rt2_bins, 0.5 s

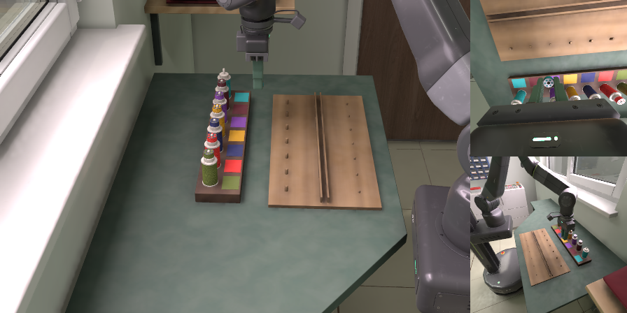R 507 -381 126, -1 1 -100, -11 99 1, 20. Camera 308 893 813, 16 -81 -57, -98 -18 -2

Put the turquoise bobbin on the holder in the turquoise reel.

0 191 69 135 128 128 128 216
